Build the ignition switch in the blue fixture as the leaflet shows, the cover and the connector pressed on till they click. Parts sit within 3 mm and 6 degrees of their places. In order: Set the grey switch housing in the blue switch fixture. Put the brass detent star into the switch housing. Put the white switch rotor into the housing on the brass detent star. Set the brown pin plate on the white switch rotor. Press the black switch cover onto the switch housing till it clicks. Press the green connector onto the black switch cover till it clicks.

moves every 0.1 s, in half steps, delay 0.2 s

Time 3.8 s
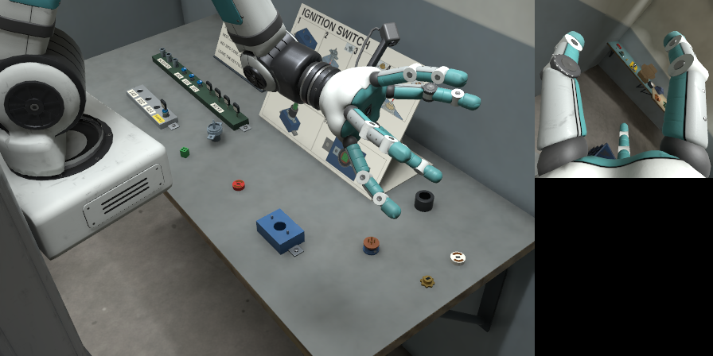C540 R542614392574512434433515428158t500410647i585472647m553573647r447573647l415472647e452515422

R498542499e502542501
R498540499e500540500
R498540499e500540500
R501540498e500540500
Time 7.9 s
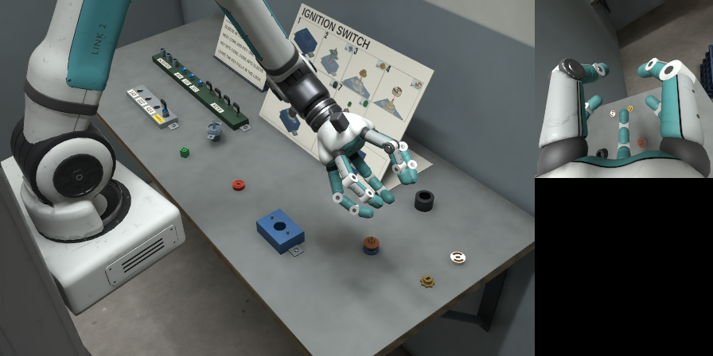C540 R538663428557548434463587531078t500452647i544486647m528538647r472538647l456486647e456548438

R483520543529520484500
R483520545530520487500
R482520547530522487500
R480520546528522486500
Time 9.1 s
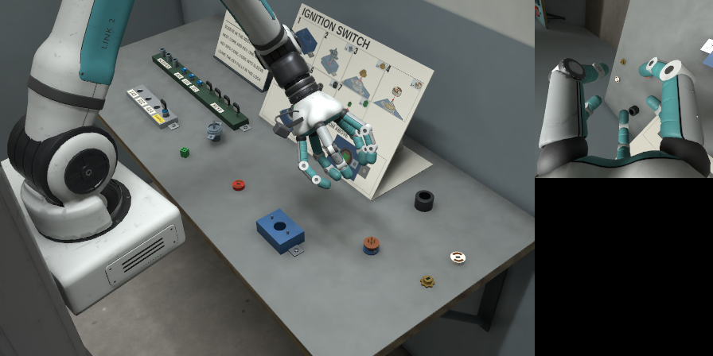C540 R525676461546570446517553583080t500452647i545486647m528539647r472539647l455486647e454551449

R466510558526526492500
R466508558525528494500
R465508560525528494500
R463506559525528494500
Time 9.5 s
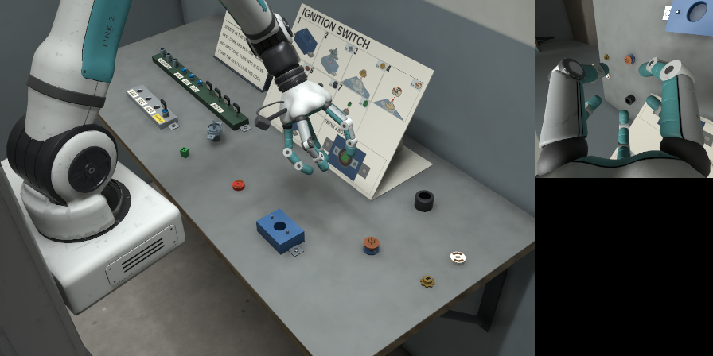C540 R517680476540578452540532586080t500452647i545486647m528539647r472539647l455486647e451553454

R461506559525528494500
R459506560525530494500
R459506560523530495500
R468504544518522498500
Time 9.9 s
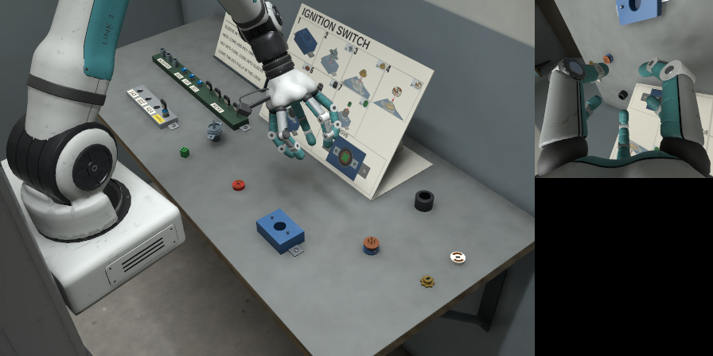C540 R509681488536584458556516581080t500452647i545486647m528539647r472539647l455486647e449553457

R485500518
hold
hold
hold
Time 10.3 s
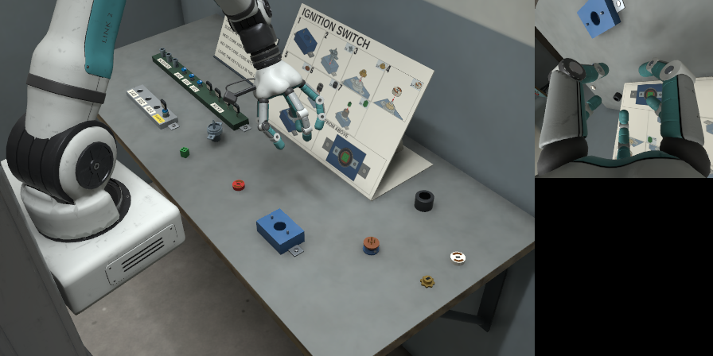C540 R503683497532587463569505572080t500452647i545486647m528539647r472539647l455486647e447554459

hold
hold
R500498494
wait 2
R497498501502502501500
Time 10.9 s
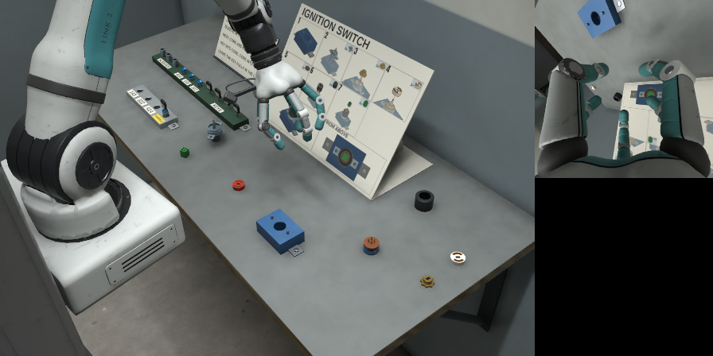C540 R503682497532588464569505573080t500452647i545486647m528539647r472539647l455486647e447554459

R482500523509514499500
R463504547518526498500
R454506561522530497500
R452504560522532499500
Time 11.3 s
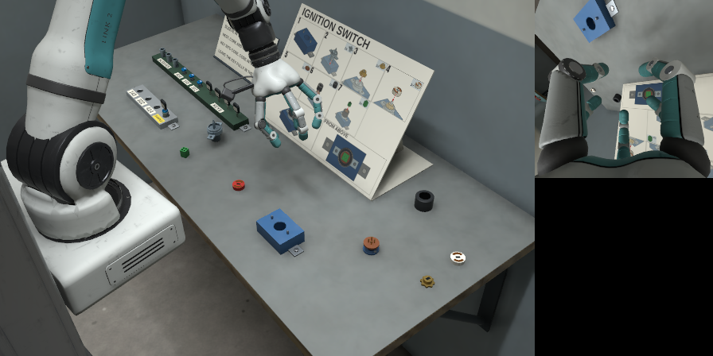C540 R500683500530589465573502568080t500452647i545486647m528539647r472539647l455486647e447554459

R453504558522532499500
R454506556521532501500
R452508555521534501500
R450508555518534502500
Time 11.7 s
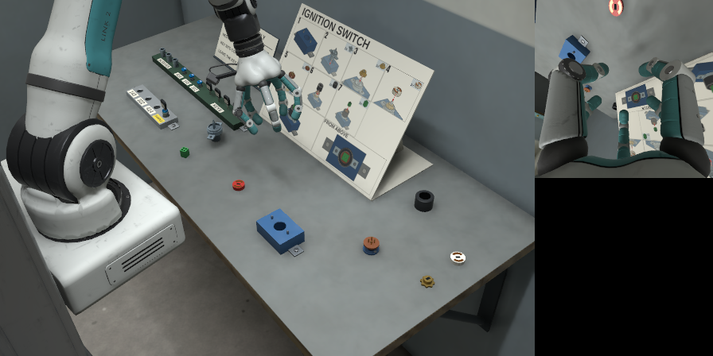C540 R488685516523594474589491545080t500452647i545486647m528539647r472539647l455486647e443556464

R449508552518534502500
R447510550518534504500
R447510550518534504500
R448512548518534504500
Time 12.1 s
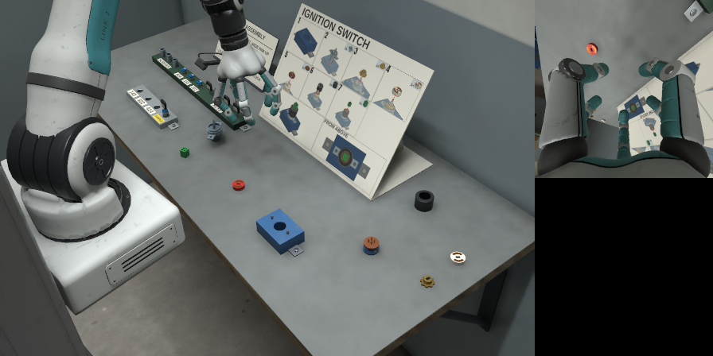C540 R479687526517597481597488523080t500452647i545486647m528539647r472539647l455486647e441558467

R447514545517534506500
R447516543516534508500
R449518540516534508500
R449520538515534507500
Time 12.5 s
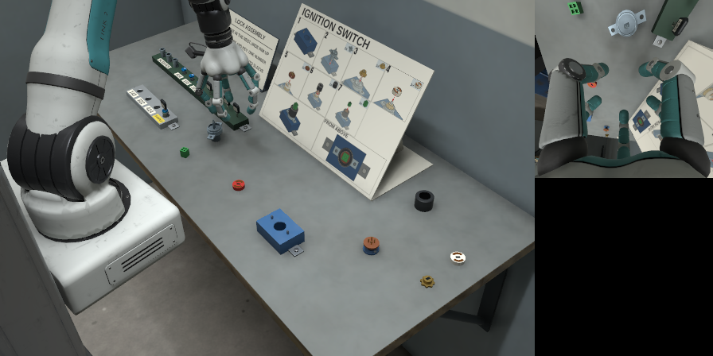C540 R465691539509599490599490493080t500452647i545486647m528539647r472539647l455486647e438560471

R451518532512532508500
R458516526510528508500
R469514517508520507500
R480510510505514504500
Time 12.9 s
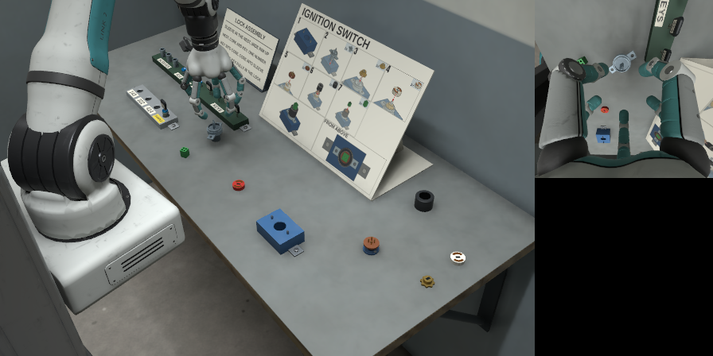C540 R455695546502600497595497469080t500452647i545486647m528539647r472539647l455486647e436563475

R491502503
R496498499502502501500
hold
R501498496
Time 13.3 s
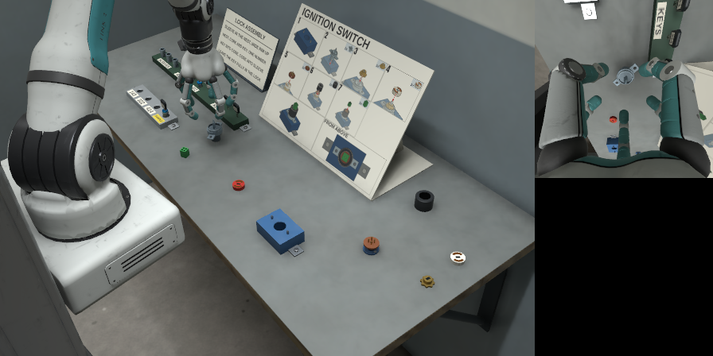C540 R452696548500600500593499463080t500452647i545486647m528539647r472539647l455486647e435564476

hold
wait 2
R503510497
R506526496
R506544496
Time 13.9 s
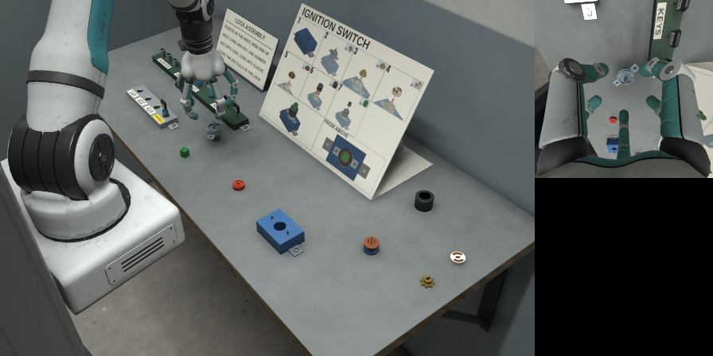C540 R452697548500600500593500463080t500452647i545486647m528539647r472539647l455486647e435564476

R505552497
R503552497
R503544497
R501532496
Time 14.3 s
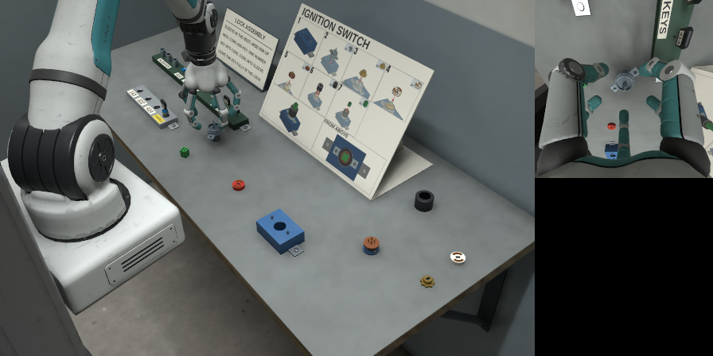C540 R453707548500600500593500463080t500452647i545486647m528539647r472539647l455486647e437570481

R499518497
R499506497
hold
hold
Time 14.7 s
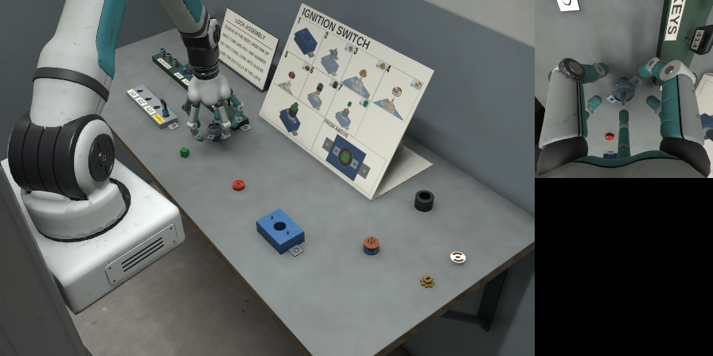C540 R454713548500600500593500463080t500452647i545486647m528539647r472539647l455486647e438573483

Rt500512500m494491500r506491500
Rt500515502m496494503r504494503
Rt500515501m496494502r504494502
Rt500516499m495493501r505493501
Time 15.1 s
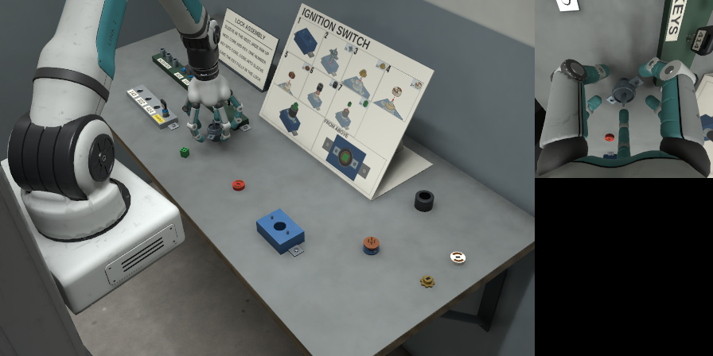C540 R454713548500600500593500463070t500458647i545486647m526535647r474535647l455486647e438573483

Rm493490499r507490499
Rm493490499r507490499
Rt500504500m493490498r507490498
Rt500503499m495493498r505493498
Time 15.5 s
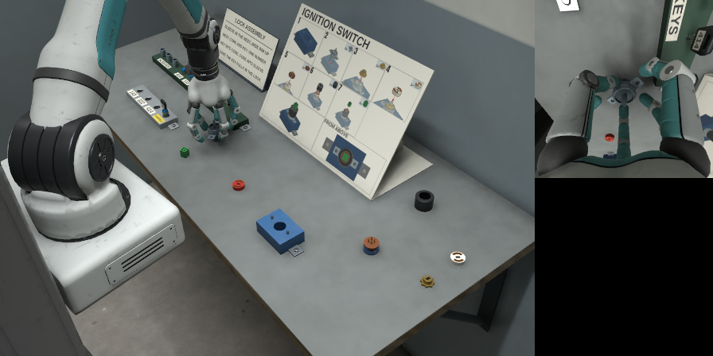C540 R454713548500600500593500463041t500476647i545486647m518525648r482525648l455486647e438573483

Rt500504499r504494498
Rm494493497r506492497
Rt500505498m492491496r509490496
Rt500506497m490490495r510489495
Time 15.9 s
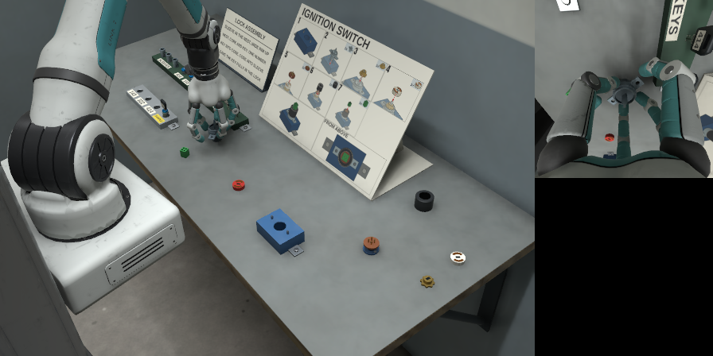C540 R454713548500600500593500463035t500477647i545486647m516521648r484521648l455486647e438573483

R499496496t500508496m489490494r511489493
R503486491t500510495m488490493r512489492
R508474482500498500500t500512494m487490493
R522468453500492500500
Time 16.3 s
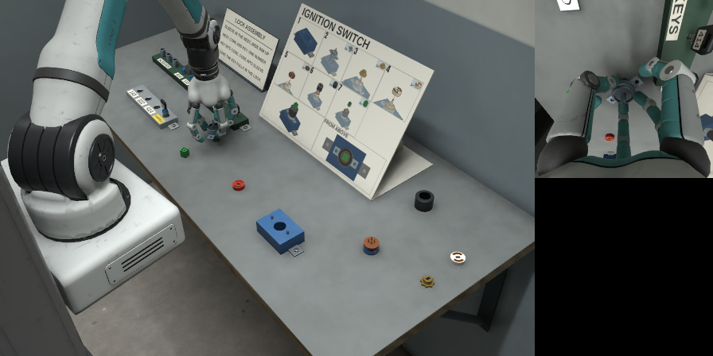C540 R454713547500600500593500463032t500475648i545486647m515518647r485519648l455486647e438573483

R535472421500486500500
R543476403500478500500
R545480399500470500500
R545484397500466500500
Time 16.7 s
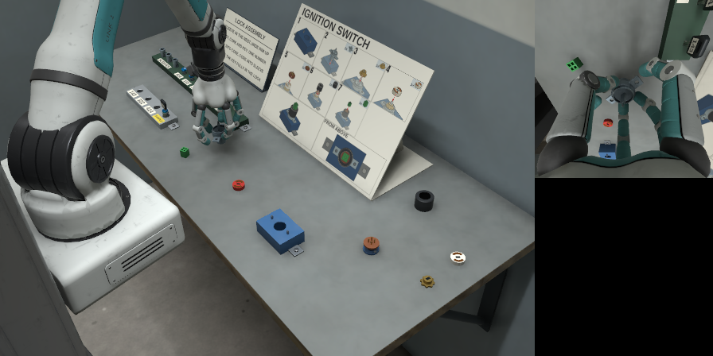C540 R459707536500600500595500470032t500475647i545486647m514519647r485519648l455486647e440566476

R545486397500464500500
R545486397498464499500
R545486397498464499500
R545486397498462499500
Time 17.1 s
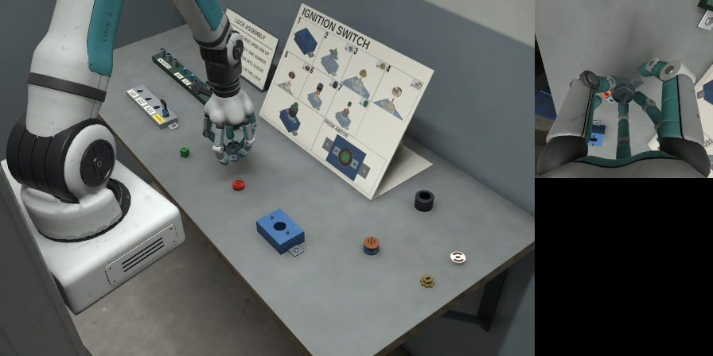C540 R470704511500600500600500498032t500475647i545486647m514519647r485519648l455486647e445555462

R547486398500462500500
R545486399500464500500
R545488397498464499500
R545492399498466499500
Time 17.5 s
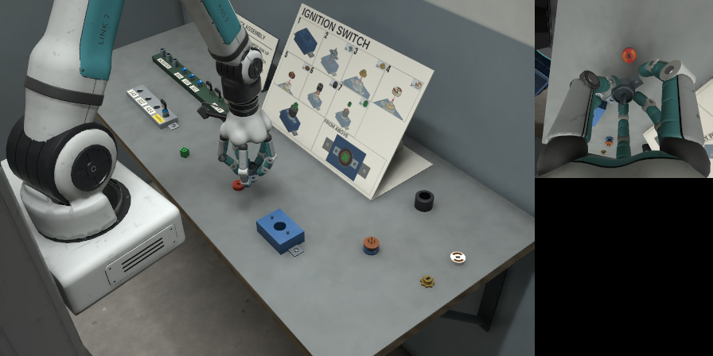C540 R479702492500600501598500522032t500475647i545486647m514519647r485519648l455486647e449551453

R544496401498470499500
R540500412498478499500
R533504427498486499500
R521512450498492499500
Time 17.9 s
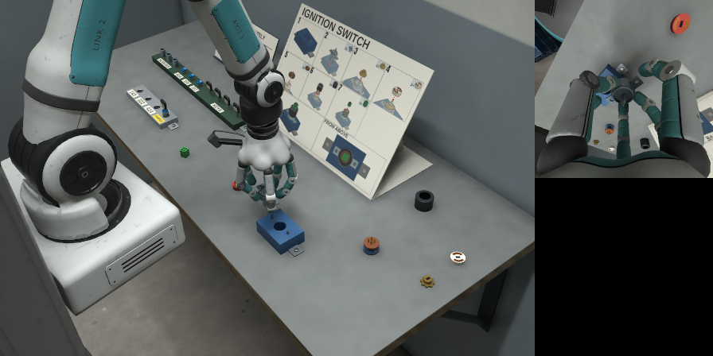C540 R489701472500600500590500544032t500475647i545486647m514519647r485519648l455486647e453548442

R512516470
R504510487
R501502496501500498500
hold
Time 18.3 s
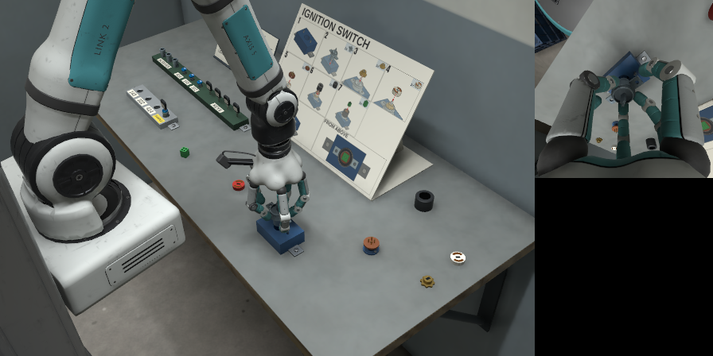C540 R493704462500600500587501549032t500475647i545486647m514519647r485519648l455486647e457549438

hold
hold
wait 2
R500500500497498501500
R501506503495498503500
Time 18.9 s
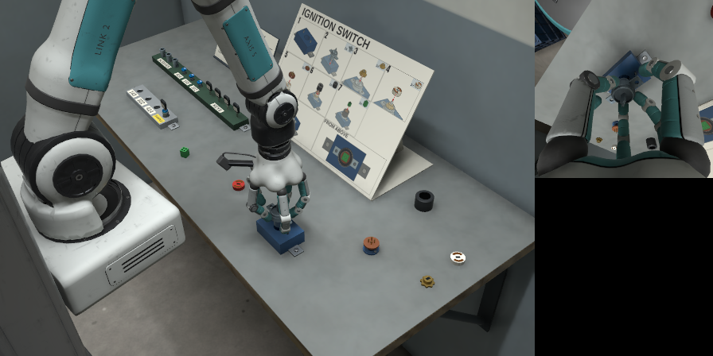C540 R493704462500600500587500549032t500475647i545486647m514519647r485519648l455486647e457549438

R500510500
R500514500
R499518497
R499520497
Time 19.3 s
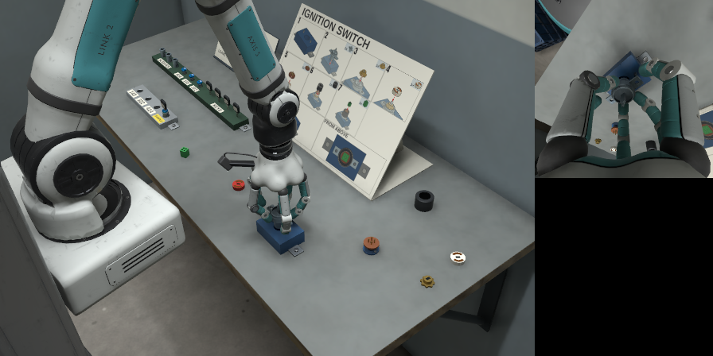C540 R493705463499600498587502549032t500475647i545486647m514519647r485519648l455486647e459550440

R499518497
R501516498
R499510497
hold
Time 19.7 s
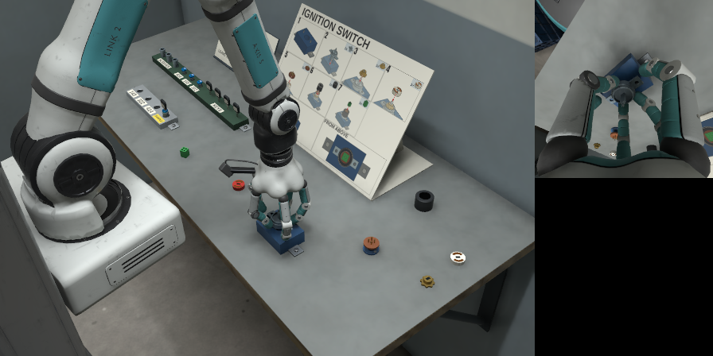C540 R493710463499600498587502549032t500475647i545486647m514519647r485519648l455486647e462552442

hold
R501500498t500505499m499499499r503499498
Rt500507498m499499498r504499497
Rt500509498r505498497
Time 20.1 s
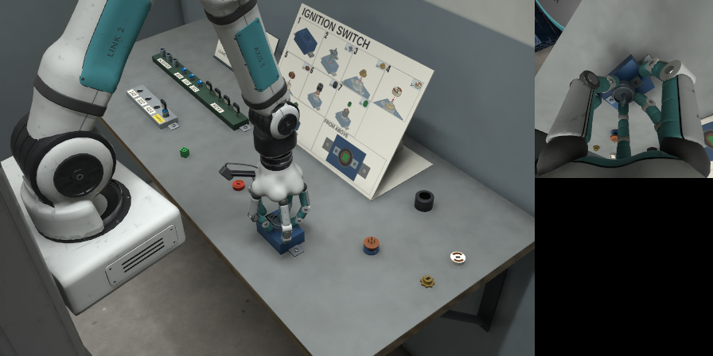C540 R493711463499600498587502549032t500475647i545486647m514518647r485519647l455486647e463553443

Rt500512496m497498497r507495496
Rt500513494m495496497r507493496
Rt500498498m504507499r498505499
Rt500491496r496506499
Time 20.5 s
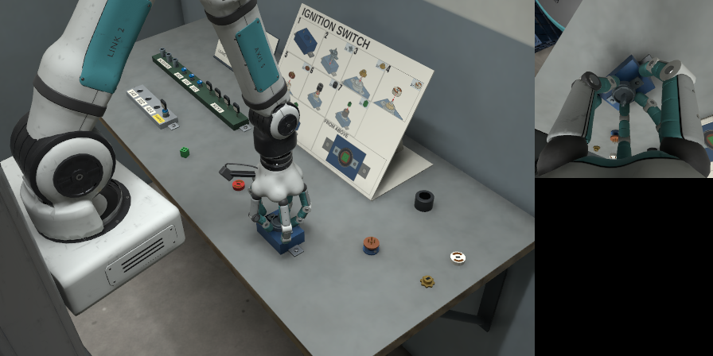C540 R493711463499600498587502549033t500476648i545486647m515520647r486521647l455486647e463553443

Rt500491496m505506499r495506499
Rt500489497m506507501r493507500
Rt500490502m503504501
Rt500495503r497502501
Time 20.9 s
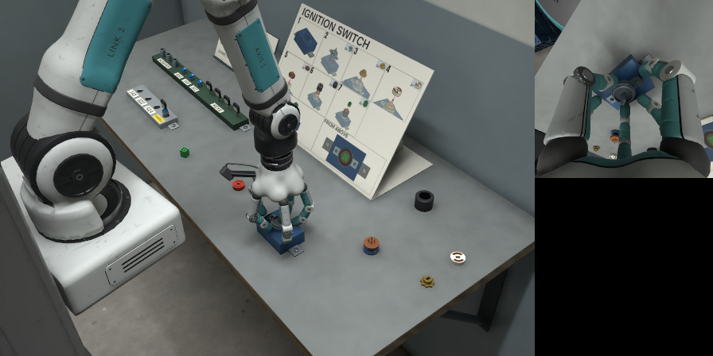C540 R493711463499600498587502549048t500469644i545486647m519526646r483527646l455486647e463554443

Rt500499503
Rm501501501
hold
hold
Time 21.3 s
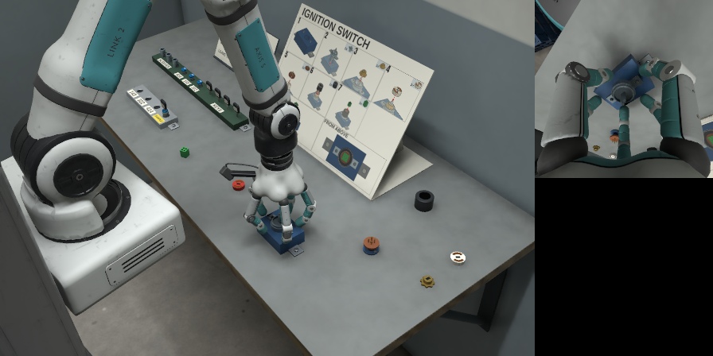C540 R493711463499600498587502549058t500462647i545486647m521529646r479530647l455486647e463554443

Rm501501501
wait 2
R499484497t500504500i496501500m498497500r502497500l504501500
R503464497503500499500t500505500i493502500r502496500l507502500
R524446485507500492500i490503500l510503500
R549442468510500484500i489503500r501498500l511504500
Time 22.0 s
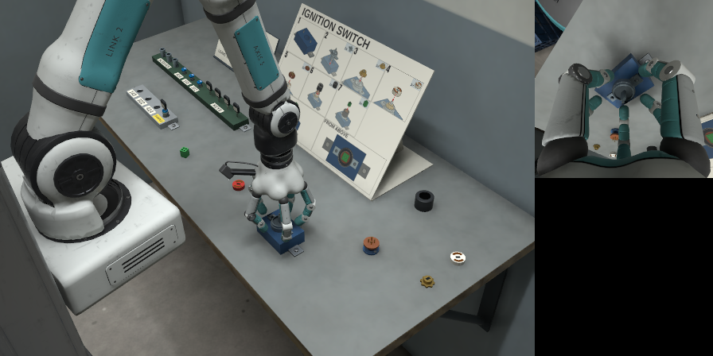C540 R493708463500600498587501550053t500466647i542486647m520528647r480528647l458486647e461551441

R574458455511500479500t500504498i495501498m496495498r503495498l505501498
R589482450511500474500t500511496i488504495m491487494r509488494l512504495
R598500449508500471500t500500501i498501500m500501500r500501500l503501500
R598510449505500472500t500500501i497501500m500499500r501499500l503501500
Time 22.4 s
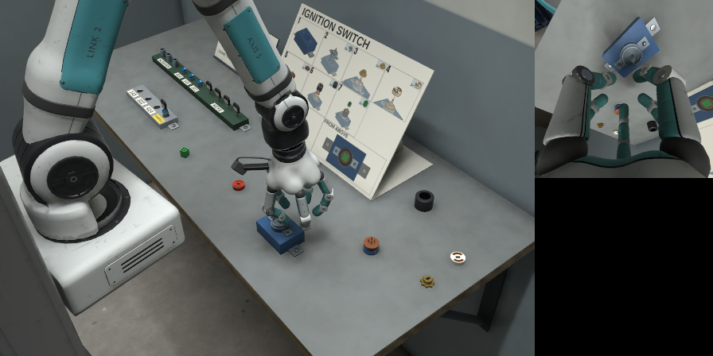C540 R505699456512599506586487549044t500469646i533489646m518524646r482524646l467489646e457547433

R598516449502500482500t500494502i502500502m505507503r495507503l498499502
R598520447497502495500
R601520445492502510500
R600520447491500520500
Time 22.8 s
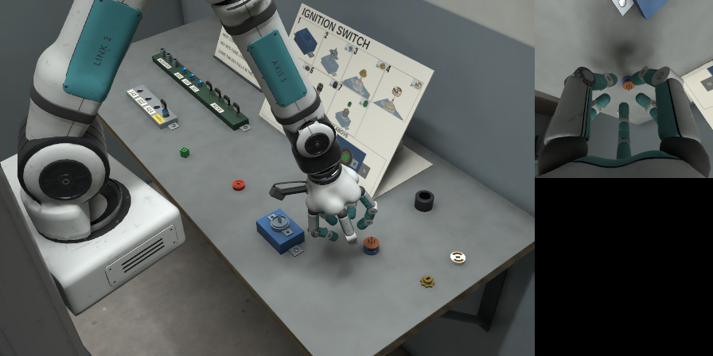C540 R527702446527596508583473549043t500470646i530490646m517524646r483524646l470490646e465550428

R598522449491500527500
R593522451491500527500
R584522459494500523500
R568522466496500518500
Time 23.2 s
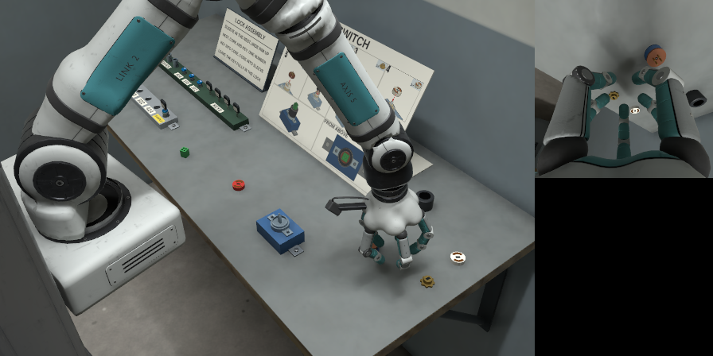C540 R550707434508600502586492550048t500468647i531490646m519526647r481526646l470490646e484564423

R541522478
R518520489
R503512497
R500504500500500500500
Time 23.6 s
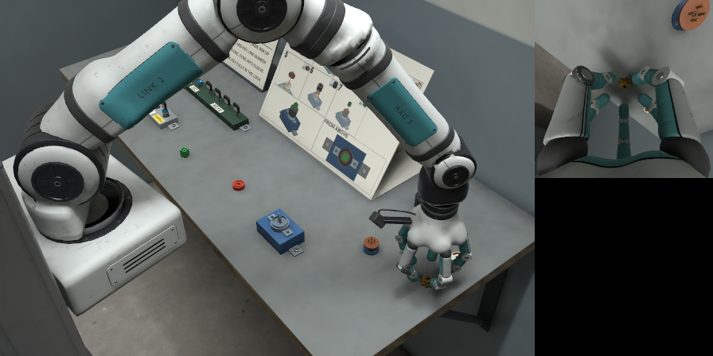C540 R560712429500600500587500550048t500468647i531490646m519526647r481526646l470490646e492573421

hold
hold
hold
hold
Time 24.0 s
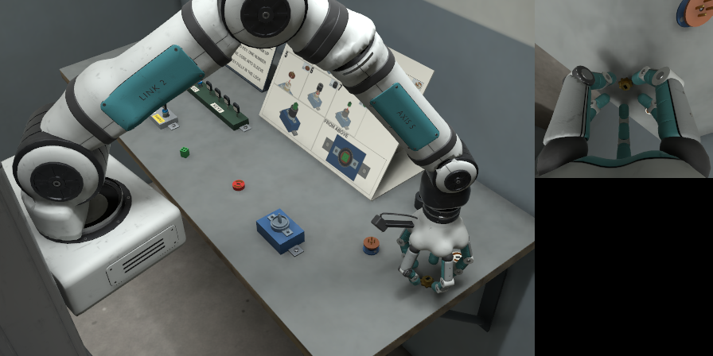C540 R561713429500600500587500550048t500468647i531490646m519526647r481526646l470490646e493575421

hold
hold
hold
R497496501
R497496503
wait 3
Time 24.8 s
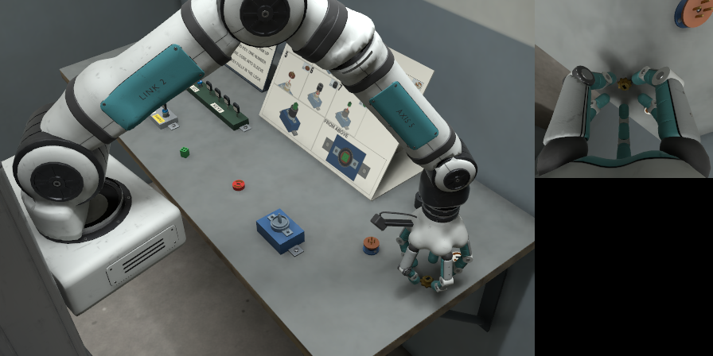C540 R560713429500600500587500550048t500468647i531490646m519526647r481526646l470490646e493574421

R498508499t500504500i497500500m498497500r502498500l502501500
R498516499t500507500i494501500m496494500r504495500l506502500
R497520501t500510500i491503500m494492500r506492500l509503500
R499518502t500511500i490504500m493491500r506491500l511504500
R497514501t500511500i489504500m493490500r507490500l511504500
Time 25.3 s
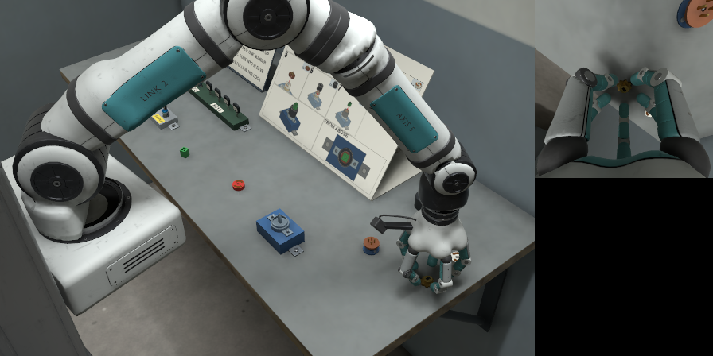C540 R561715429500600500587500550040t500473647i527491646m517523647r483523647l473491646e494576422

R498508499t500511500i489504500m493490500r507490500l511504500
Rt500505500i490503500m496495500r505493500
Rt500505500i495501500m496495500
Rt500503498i498500498m497497498r502497498l503501498
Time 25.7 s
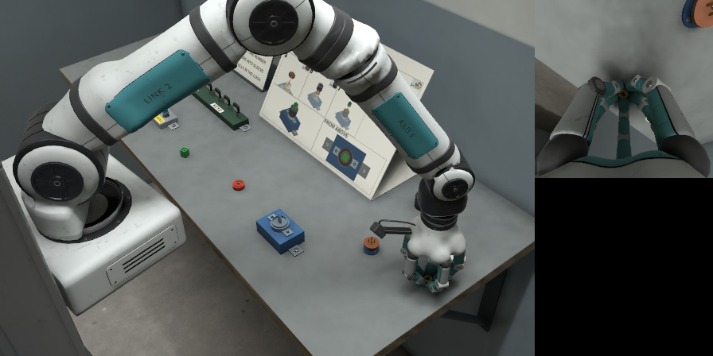C540 R561718429500600500587500550014t500486648i514496647m509512648r491513648l485495647e495578422

Rt500507496i494502496m495493495r504493495l507502496
Rt500510494i490503493m492489492r507490493l512504493
Rt500510494i489504493m492489492r508489492l513504492
R496498501
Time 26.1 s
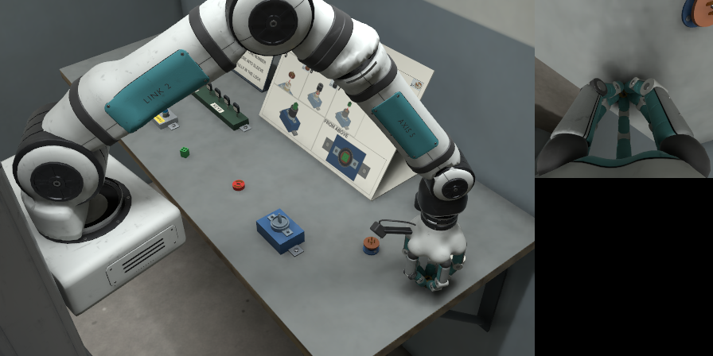C540 R561718429500600500587500550012t500487647i513496646m508511647r491512647l486495647e495578422

R491486503
R480472508500504500500
R455464521500516500500
R432466532500526500500
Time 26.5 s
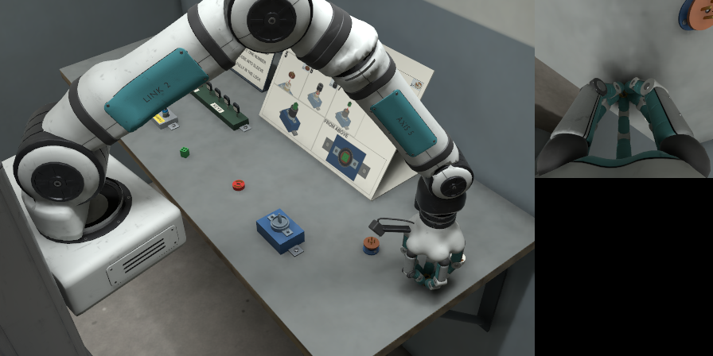C540 R560717430500600500587500549012t500487646i513496646m508511647r491512647l486495647e494577422

R430474533500534500500
R437480529500538500500
R444484528500540500500
R445484526500540500500
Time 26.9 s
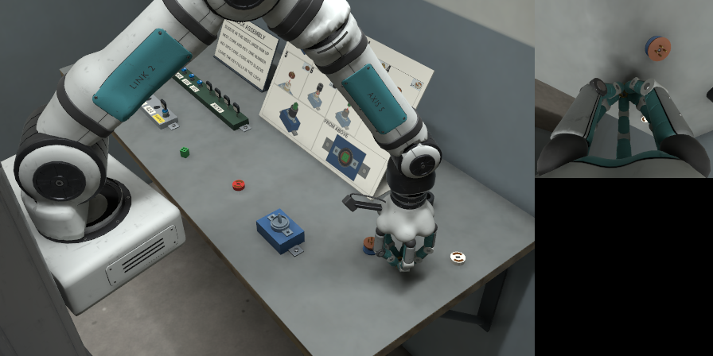C540 R545710437500600500596500527012t500487646i513496646m508511647r491512647l486495647e485566426

R445486526500538500500
R446486524502538501500
R446486524502540501500
R445486526500540500500
